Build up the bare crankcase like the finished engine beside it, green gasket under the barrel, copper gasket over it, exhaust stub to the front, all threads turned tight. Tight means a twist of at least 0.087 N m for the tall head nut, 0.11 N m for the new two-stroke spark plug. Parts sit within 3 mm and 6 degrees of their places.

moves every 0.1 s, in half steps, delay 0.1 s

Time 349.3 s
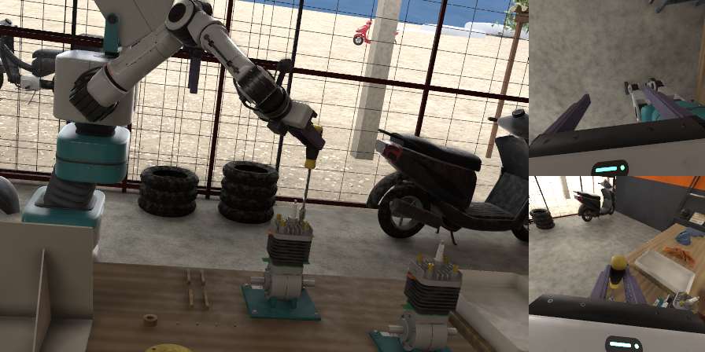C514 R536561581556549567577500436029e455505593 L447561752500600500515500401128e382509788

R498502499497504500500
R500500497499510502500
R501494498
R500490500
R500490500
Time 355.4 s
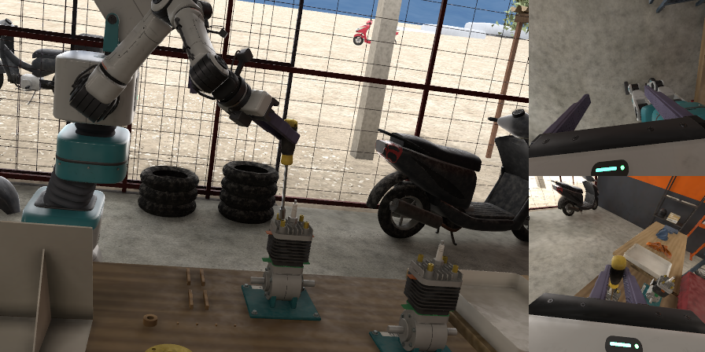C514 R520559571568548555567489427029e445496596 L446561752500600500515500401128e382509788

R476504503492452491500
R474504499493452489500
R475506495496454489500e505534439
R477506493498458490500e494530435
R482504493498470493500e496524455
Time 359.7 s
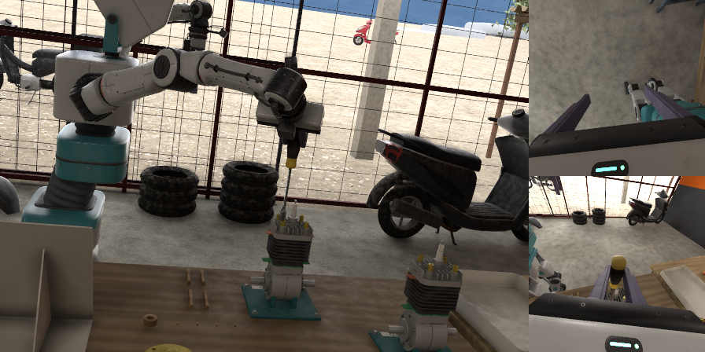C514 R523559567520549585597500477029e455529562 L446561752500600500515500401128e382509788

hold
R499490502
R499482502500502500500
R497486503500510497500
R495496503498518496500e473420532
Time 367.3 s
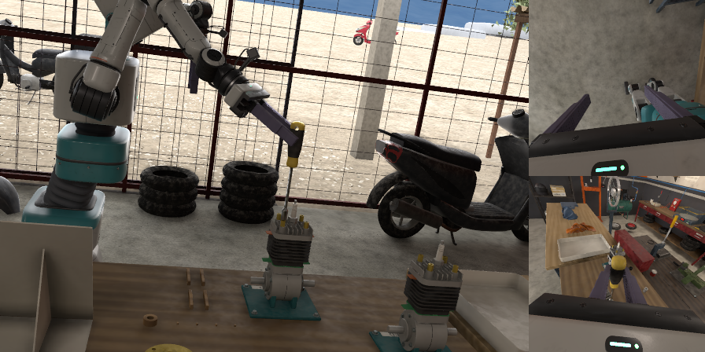C514 R524558566581550467463500407029e420484627 L447561752500600500515500401128e382509788

R501500514493470499500e501496477
R499502520489456501500e512500479
R495504525487448502500e524504481
R492504525487446500500e538510483
R488506524486444498500e548514480
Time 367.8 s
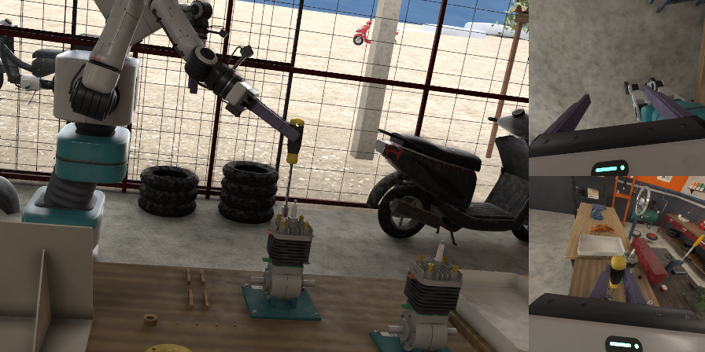C514 R524558571587548492495492400029e421483620 L446561752500600500515500401128e382509788

R482506524487444497500e555518475
R478504520488444495500e560522472
R476504516488446493500e564528468
R478504513490456494500e548524468
R484504510494470495500e523512470
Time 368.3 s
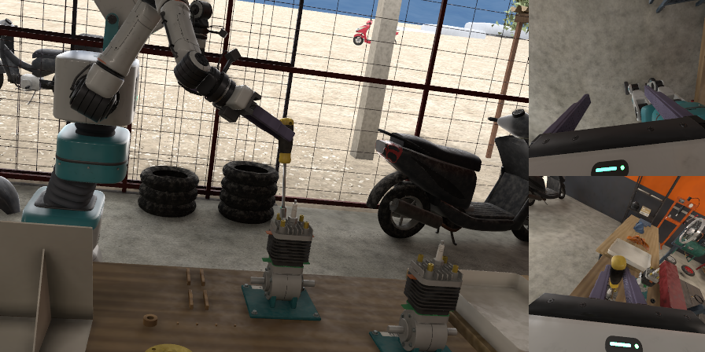C514 R519559576582547532546479414029e436489613 L446561752500600500515500401128e382509788

R490500505498484496500
hold
R500500500
hold
hold
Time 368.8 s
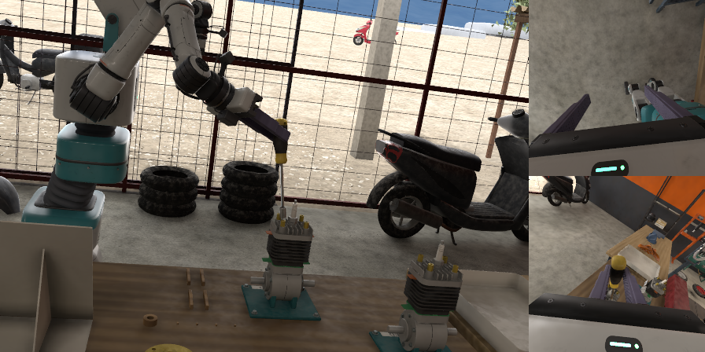C514 R516560577578546543557475422029e439490608 L447561752500600500515500401128e382509788

R497504500499500502500
R497510500499498502500
R500512500
R500510500
R501508498
R503508497
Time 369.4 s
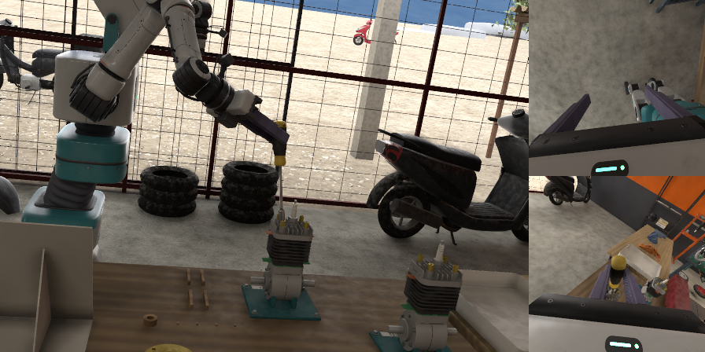C514 R516561578577547543558475423029e440491608 L446561753500600500515500401128e382509788

R505506494
R506506492
R508506491
R508508491
R509506489
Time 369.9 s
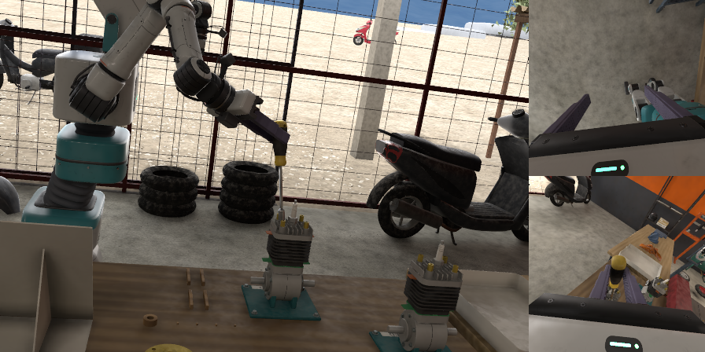C514 R516561577577547544559477422029e441491607 L446561753500600500515500401128e382509788

R512506486499500502500
R513506485500496503500
R513506482502488507500
R517506477506494508500
R520506473511510509500
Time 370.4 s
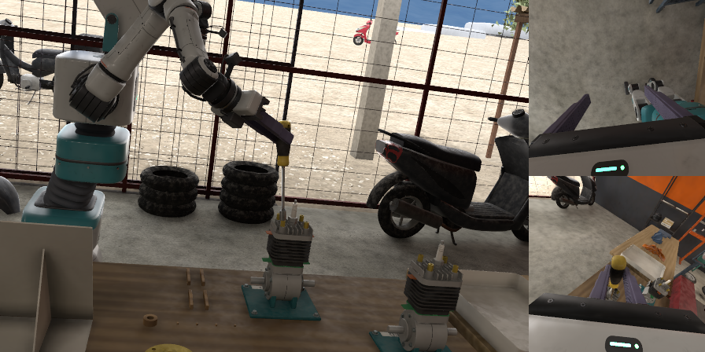C514 R518561575573548549564481425029e443493602 L446561753500600500515500401128e382509788

R522508471512520507500
R522508471514522509500
R519510474511514509500
R515512482508502509500
R509512489505494507500
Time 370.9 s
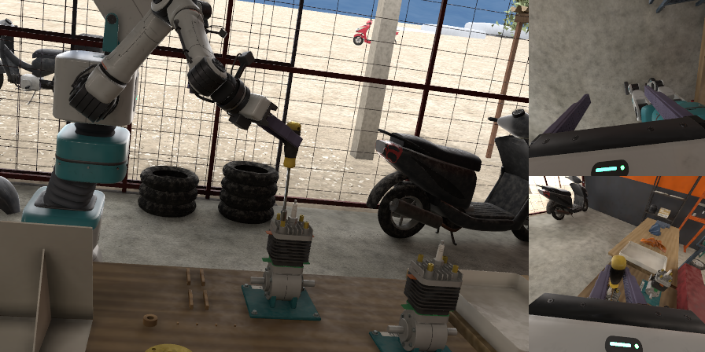C514 R523560568574548548556497417029e445495598 L446561753500600500515500401128e382509788

R504512495500492503500
R501510498499494502500
hold
hold
R501508498
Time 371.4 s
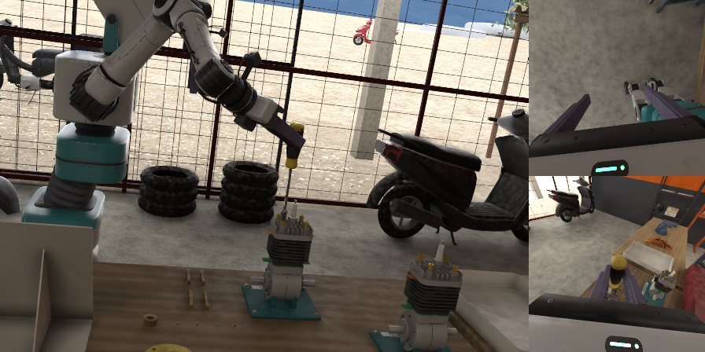C514 R524560567570548553560500420029e447497594 L446561753500600500515500401128e382509788

R501496498
R500484500
R494484510495500496500
R483494523489500491500
R475504536482500485500
R468510544476498482500
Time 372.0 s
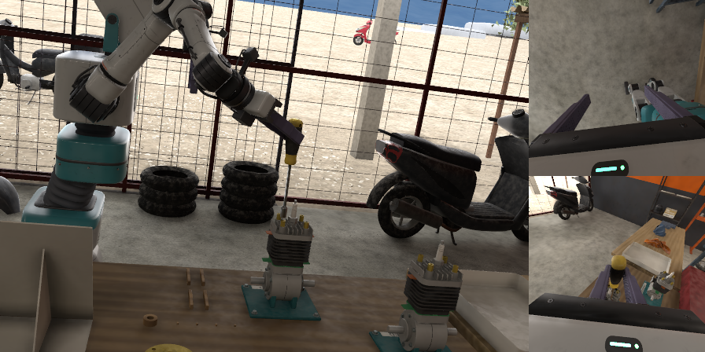C514 R522558569572549550560495420029e445495598 L446561752500600500515500401128e382509788

R473512538479498485500e476480547
R481508526486498491500
R491506514
R497502503498500499500
hold
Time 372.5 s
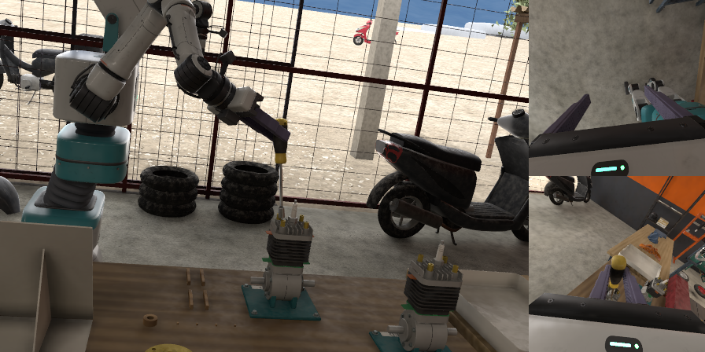C514 R516560578577547543559476423029e440491609 L446561752500600500515500401128e382509788

R500498500500500500500
hold
R500502500
R500506500
R503510500501500498500
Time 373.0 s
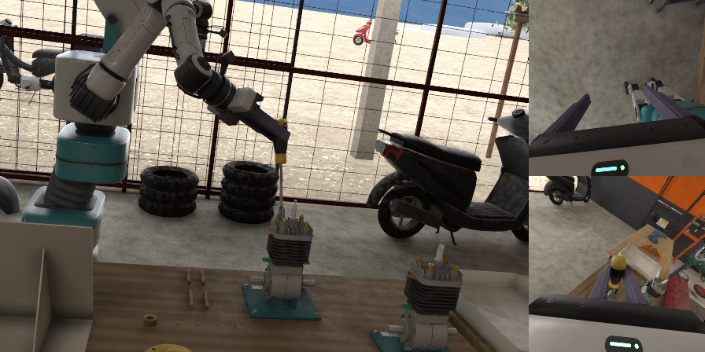C514 R516560578577547543558475423029e440491609 L447561752500600500515500401128e382509788

hold
hold
R501502498
R503502497
R505504494
R506504492
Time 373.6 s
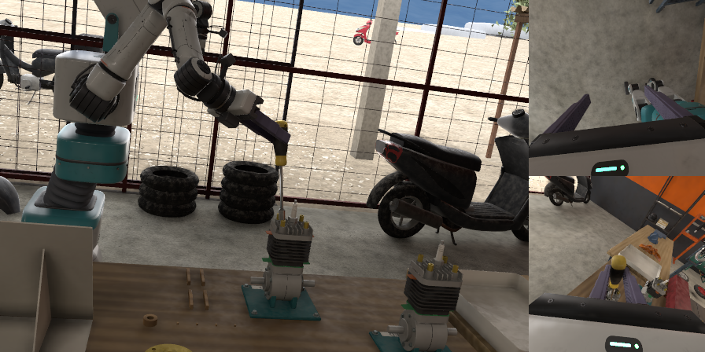C514 R517561578577547544558476423029e441491608 L446561752500600500515500401128e382509788

R508504491
R508504491
R509504489500500500500
R509504486500498500500
R512504486502492504500
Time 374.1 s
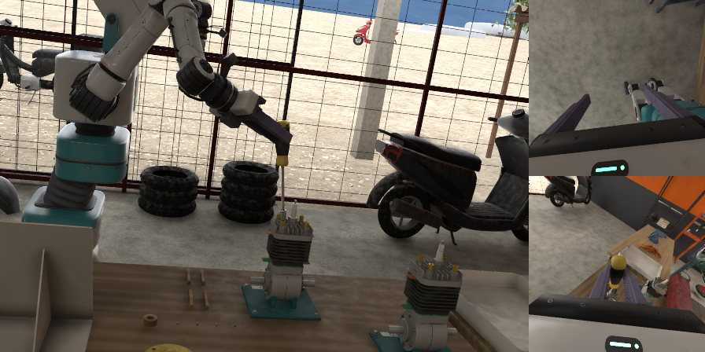C514 R518561576576547544559477423029e442492607 L446561753500600500515500401128e382509788

R515504482502488507500
R518504476508498506500
R520506473513514506500
R522504474515522507500
R519500477514520509500
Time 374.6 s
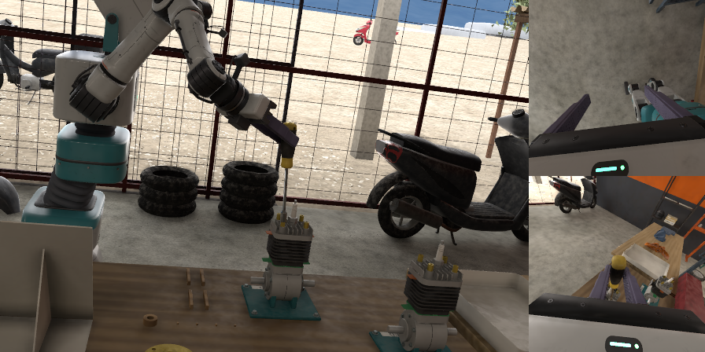C514 R521561571572548550561488422029e445495599 L446561752500600500515500401128e382509788

R514502483512510507500
R507506488509498505500
R504506495506492502500
R500502500502490501500
R497500503
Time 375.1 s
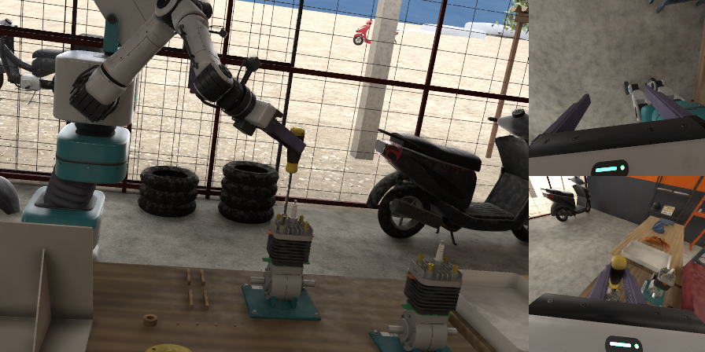C514 R524562567571548551558500419029e448498595 L447561752500600500515500401128e382509788

R497500503
hold
hold
hold
Re477488478
R500500500502500501500e454476459
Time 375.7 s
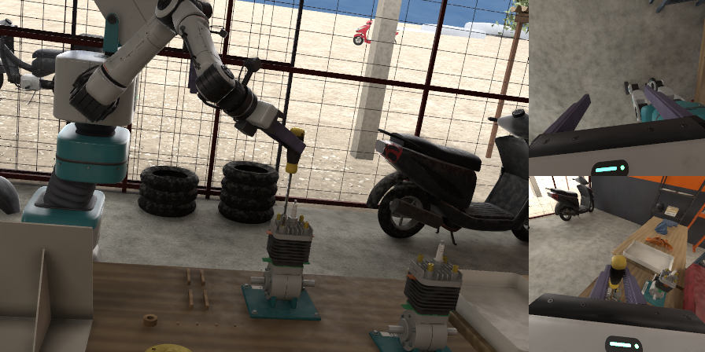C514 R524562568570548552560499420029e448498594 L447561752500600500515500401128e382509788

Re446478449
Re446484449
Re446488449
R497498500502500501500e447494448
R500498500503510500500e449490467
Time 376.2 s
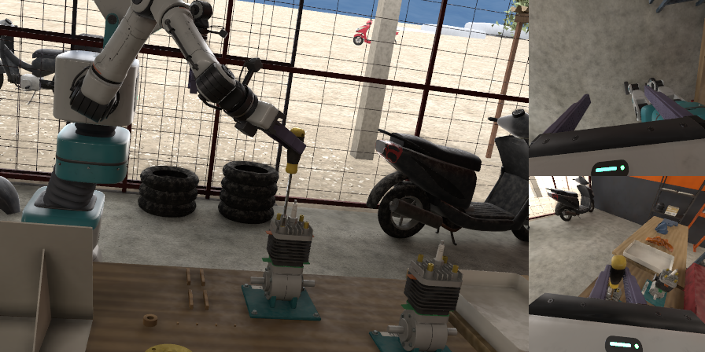C514 R524563568570549552560500420029e434493582 L447561752500600500515500401128e382509788

R500498500503530500500
R502496501500550500500
R503496500500566500500
R503496497502576501500
R501496496502576501500
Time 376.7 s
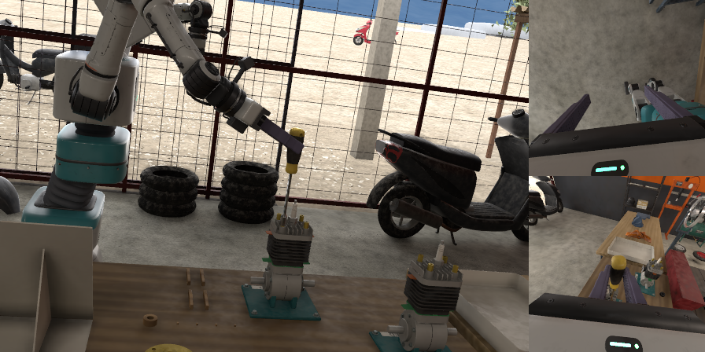C514 R525563567584548526529500404029e421485588 L446561752500600500515500401128e382509788

R500498497502572501500
R498498499502554501500
R498498499502534501500
R498498499502524501500
R498498499502522501500
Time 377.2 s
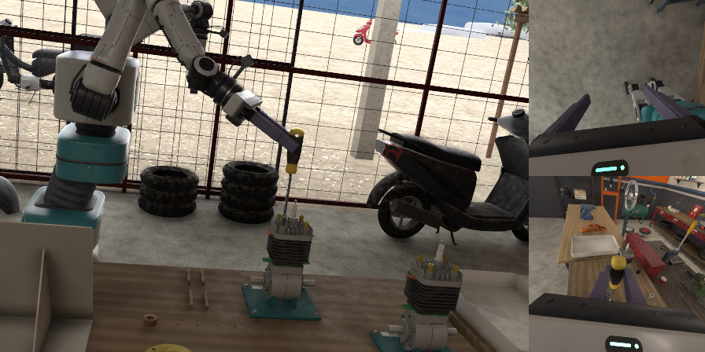C514 R525563566585548480477500403030e422484619 L447561752500600500515500401128e382509788

R500498500500522500500
R500498500500522500500
R500498500500522500500e505516546
R500498500500522500500
R499498502502516501500
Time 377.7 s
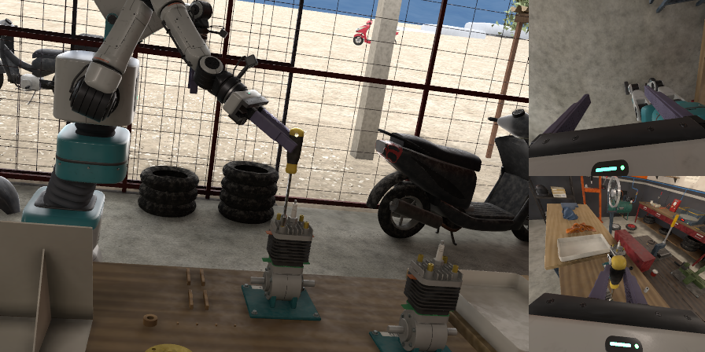C514 R524563566581548466461500408030e424487631 L447561752500600500515500401128e382509788

hold
R500498500
hold
hold
R500498500501486498500
R502498501500462497500
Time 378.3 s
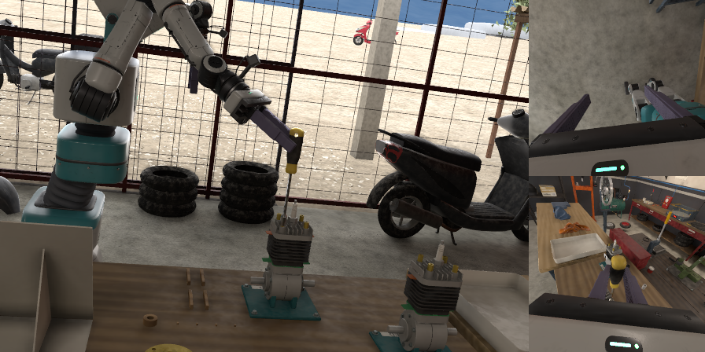C514 R524563566578549462456500410030e424488634 L447561752500600500515500401128e382509788

R502498501500452497500e494476408
R502498501501458498500e507490433
R500500503500472500500
Re506502487
R499498502500500500500
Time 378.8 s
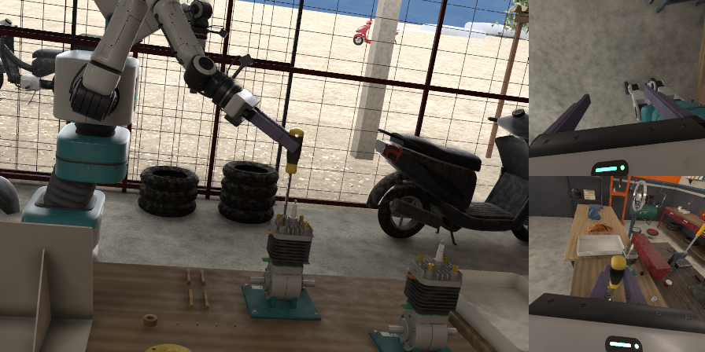C514 R524563566587549489488501401029e424483616 L447561752500600500515500401128e382509788

R500496500500508500500e509508533
R500492500500508500500e509508536
R499488502e504504527
R500488500e501502517
R500490500e501504514
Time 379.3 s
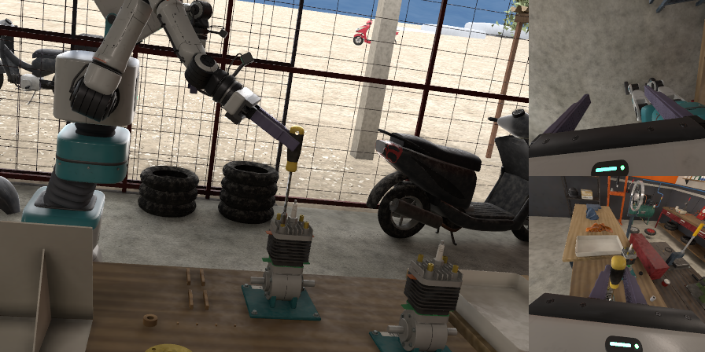C514 R524561567586549486484500401029e425485622 L447561752500600500515500401128e382509788

R500484500e498504514
R500476500e493500515
R513476503496492499500e506504505
R531484510490478499500e531510495
R541494526483458499500e555522494
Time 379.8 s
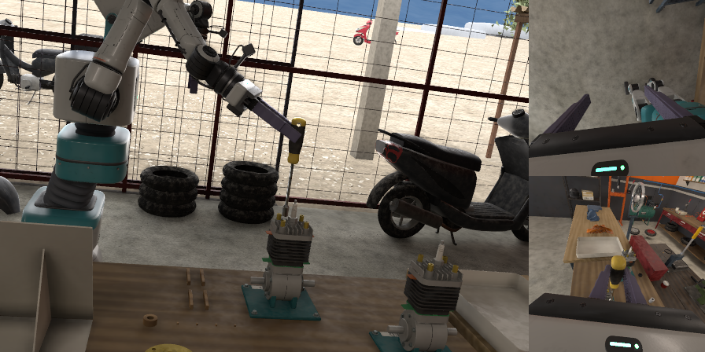C514 R525556567587549488487499401029e426486625 L446561752500600500515500401128e382509788

R540498549474438497500e562526482
R523504556474436494500e553524477
R503512552478446492500e541518479
R495516537487464494500e524512484
R497516516494484498500
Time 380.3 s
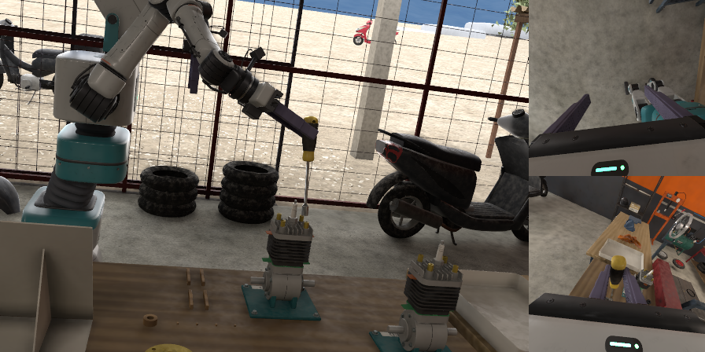C514 R533557579586547522535478409029e440492621 L447561752500600500515500401128e382509788

R499512504
hold
R499500502500500500500
hold
hold
R498506499
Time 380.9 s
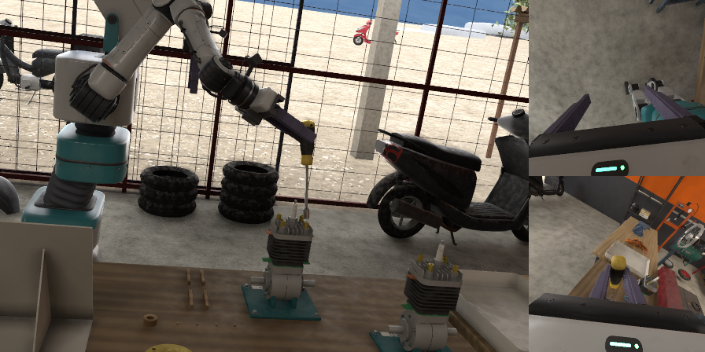C514 R532560581584547527542475413029e441493620 L446561752500600500515500401128e382509788

R498514499
R498514499
hold
R501504498
R503504497
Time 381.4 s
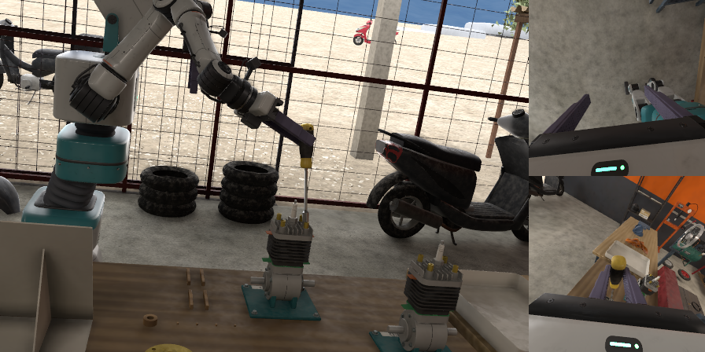C514 R532561581585546527542475413029e442493619 L446561752500600500515500401128e382509788

R502506494
R504506493
R505506491
R506506490
R507506485
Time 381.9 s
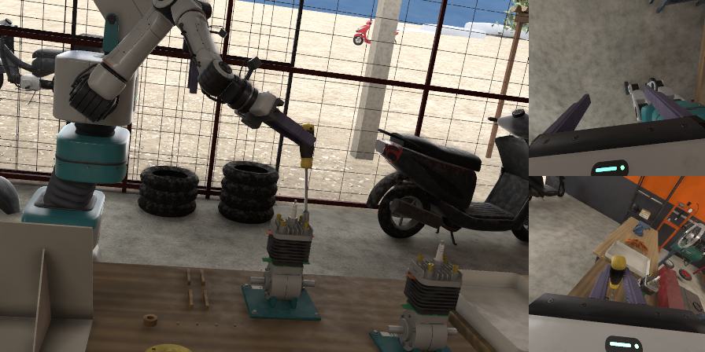C514 R532561580584546528542476412029e443493618 L446561753500600500515500401128e382509788

R509504484500502500500
R509504484502496504500
R508504481503486505500
R511504475508494506500
R514506468513510506500
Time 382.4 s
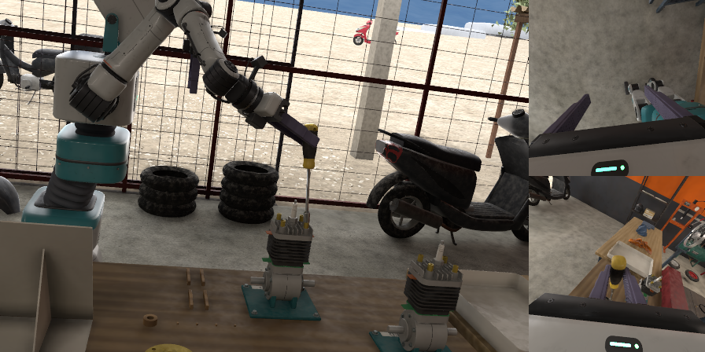C514 R534561577581548534547481414029e445495612 L446561753500600500515500401128e382509788

R514508468513520506500
R515510470513522506500
R513512475512514507500
R510514479510500506500
R506516487506494505500
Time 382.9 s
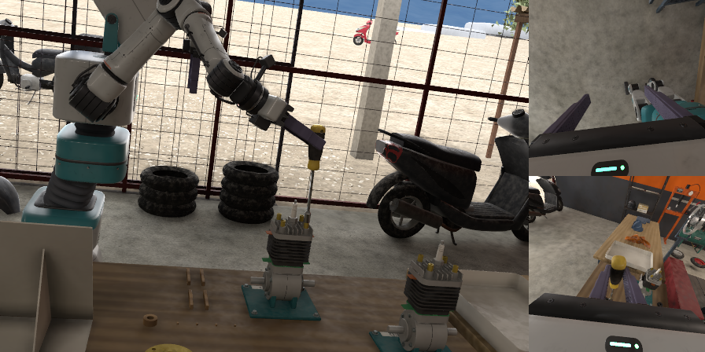C514 R537560571583547531538496407029e447496607 L446561753500600500515500401128e382509788

R504516495502492504500
R503516500500494503500
hold
R501516498
hold
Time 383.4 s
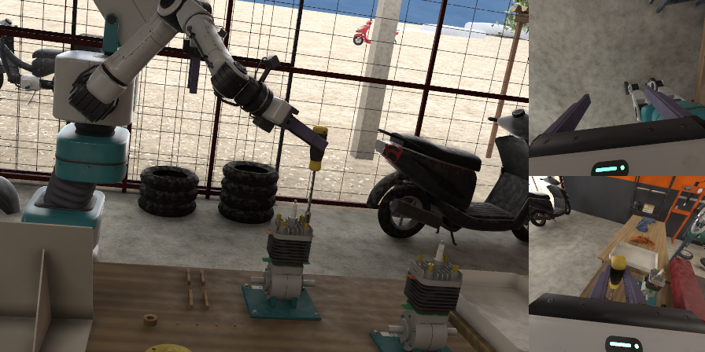C514 R537560569580547537543500409029e449497602 L446561753500600500515500401128e382509788

hold
R503504500
R503490500
R496486507494500500500
R489490519488498495500
R480502536482500490500
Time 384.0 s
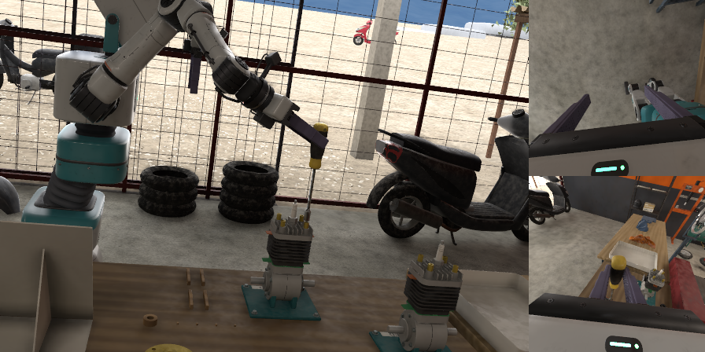C514 R537558570580548536543497410029e448497604 L447561752500600500515500401128e382509788

R477508549475500487500e475482567
R478510544475500489500e477486562
R481510531482498493500e484494544
R490508518490498497500e492498522
R498504506e498500509
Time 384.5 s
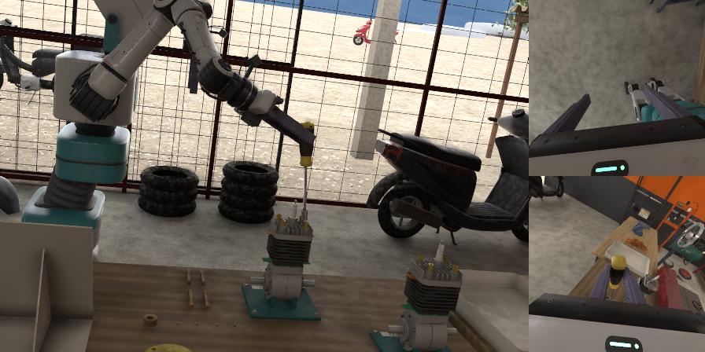C514 R532561580584546527541476412029e443493619 L446561753500600500515500401128e382509788

hold
hold
hold
R500504500501500498500
R500508500
R500508500
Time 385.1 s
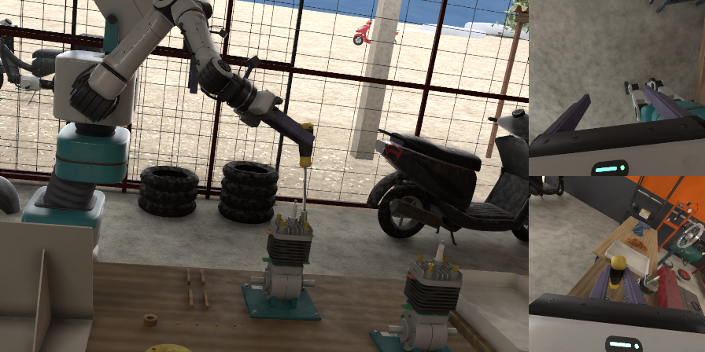C514 R532561581584546527542475413029e443493620 L446561752500600500515500401128e382509788

R500510500
R501508498
R503508497
R504508493
R504508493
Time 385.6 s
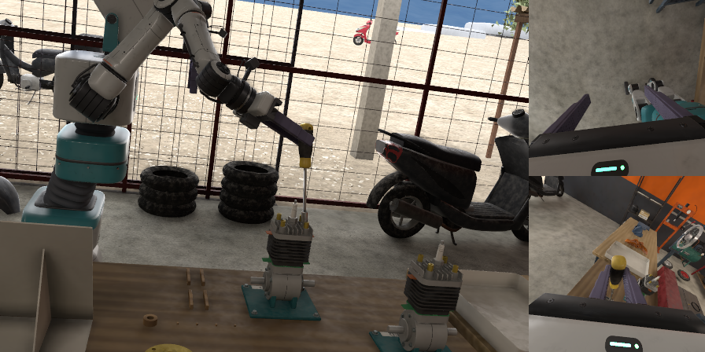C514 R532561581585546527541475412029e443494619 L446561753500600500515500401128e382509788

R505508491
R506508490
R506508487
R506508484499502502500
R507506482502496504500
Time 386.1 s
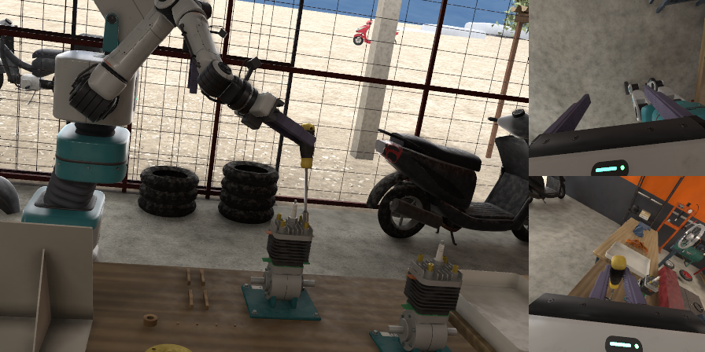C514 R532561579584545528542476412029e444494617 L446561753500600500515500401128e382509788

R510506479504488508500
R511506475509494508500
R513508469513510506500
R514510468515520507500
R515512470515522507500
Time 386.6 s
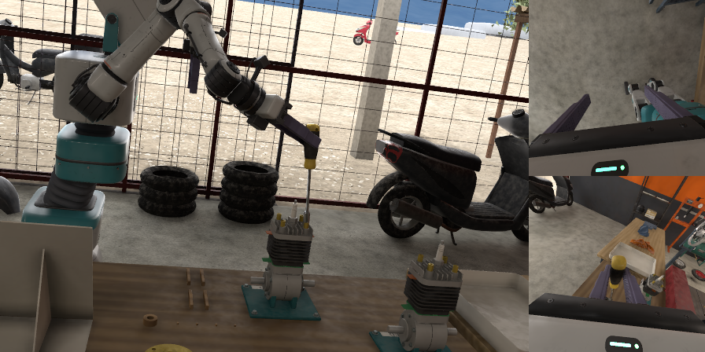C514 R535560574581546535545487412029e447495609 L446561752500600500515500401128e382509788

R513514475514514509500
R511514481511500509500
R505516488506492505500
R501514496502490504500
hold
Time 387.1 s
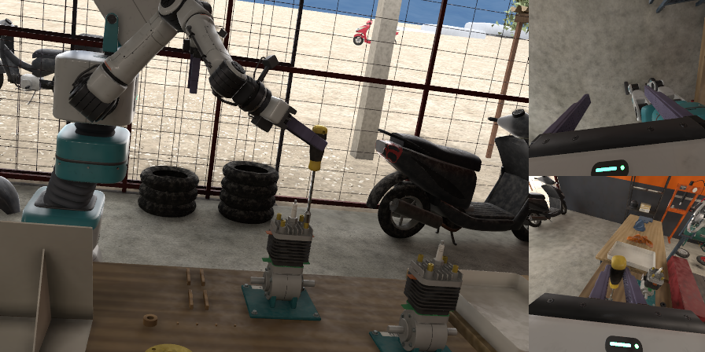C514 R537560569581546536540500408029e449497604 L446561752500600500515500401128e382509788

hold
R500514500500500503500
hold
hold
R500504500
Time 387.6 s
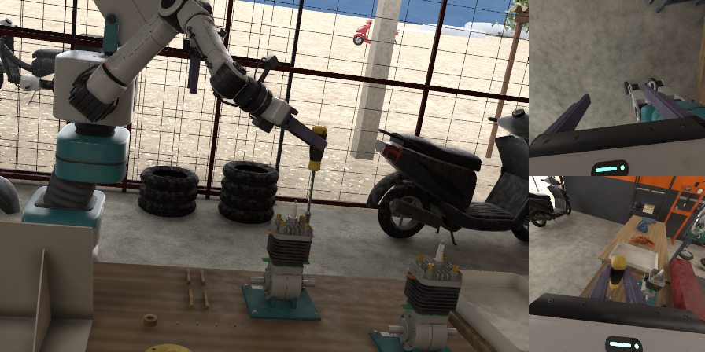C514 R537560569580546538543500410029e449498602 L446561753500600500515500401128e382509788

R500490500
R496486507496500502500
R493490520488500495500
R486502538481500489500
R480508551475500487500e476484569
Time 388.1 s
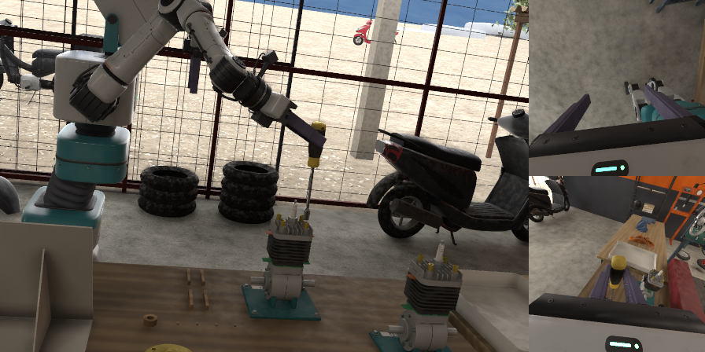C514 R536558572581547535542494410029e448496607 L446561752500600500515500401128e382509788

R481510547475500489500e477488564
R487510534482498493500
R493508518490498497500
hold
hold
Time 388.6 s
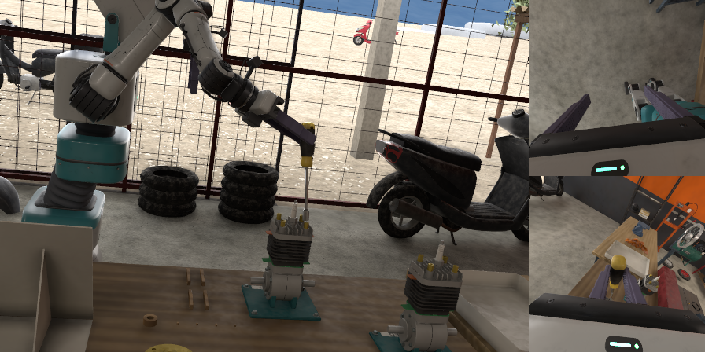C514 R532561581584546527541475412029e443494621 L447561752500600500515500401128e382509788

hold
R500502500
R500508500
R500510500
R500510500
R501512498
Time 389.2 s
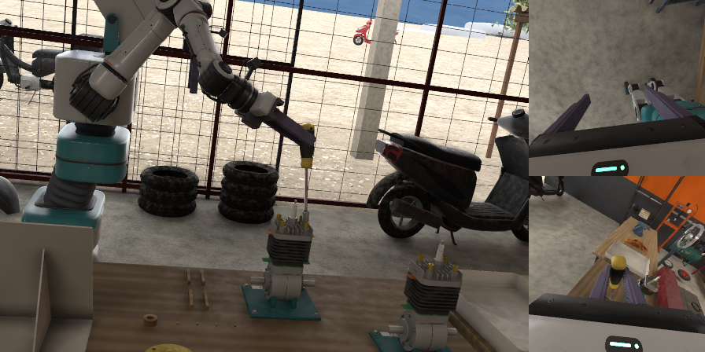C514 R532561581585546527542475413029e444494621 L446561752500600500515500401128e382509788

R503510497
R505510494
R505510491
R506510490
R507510488
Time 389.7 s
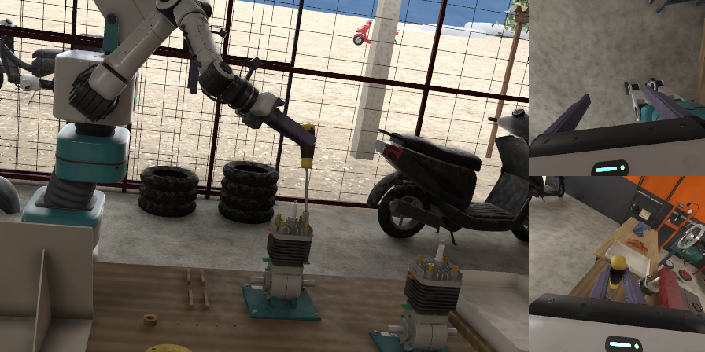C514 R533561581584546528542476413029e444495620 L446561753500600500515500401128e382509788

R507510485500502500500
R507510482
R510508479500496503500
R511508478502488507500
R512508473508494509500
